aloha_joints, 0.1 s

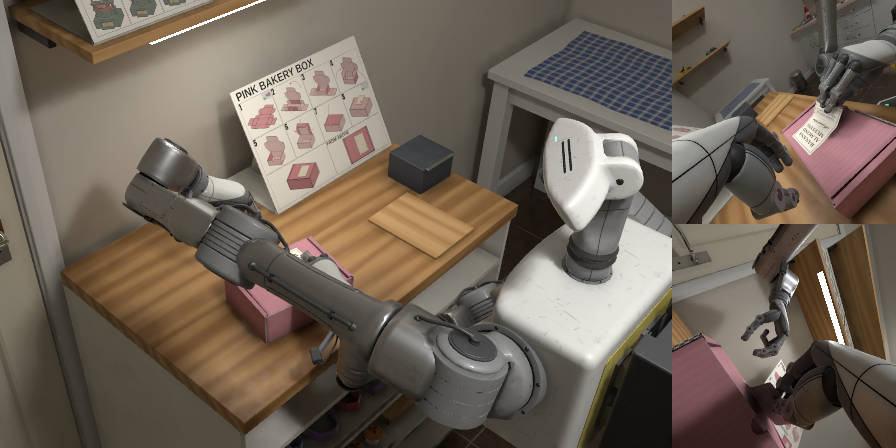R joints 33 4 -66 95 -65 -101 59, 578 6 966, 69 -50 -52, 61 3 79, 0, tips 18 45 133, 25 58 135, 7 56 135, -11 47 60. L joints 93 27 -124 34 -2 79 72, 737 54 997, -2 -5 -100, 36 93 -6, 29, tips 15 -28 134, 25 -74 135, 7 -74 135, -11 -43 71. Torso joints 723. Base. Camera -237 875 2040, 51 -59 -62, -74 -67 3
[1.628, 0.466, -2.161, 0.589, -0.034, 1.382, 1.252, 0.28, 0.015, -0.028, 0.134, 0.025, -0.074, 0.135, 0.007, -0.074, 0.135, -0.011, -0.043, 0.071, 0.569, 0.073, -1.148, 1.665, -1.126, -1.757, 1.023, 0.00, 0.018, 0.045, 0.133, 0.025, 0.058, 0.135, 0.007, 0.056, 0.135, -0.011, 0.047, 0.060, 0.723, 0.000, 0.000, 0.000]

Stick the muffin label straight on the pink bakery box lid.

[1.644, 0.513, -2.122, 0.711, -0.078, 1.296, 1.289, 0.28, 0.015, -0.028, 0.134, 0.025, -0.074, 0.135, 0.007, -0.074, 0.135, -0.011, -0.044, 0.071, 0.569, 0.073, -1.148, 1.666, -1.127, -1.758, 1.022, 0.00, 0.013, 0.055, 0.129, 0.024, 0.052, 0.133, 0.006, 0.050, 0.133, -0.011, 0.047, 0.060, 0.723, 0.000, 0.000, 0.000]
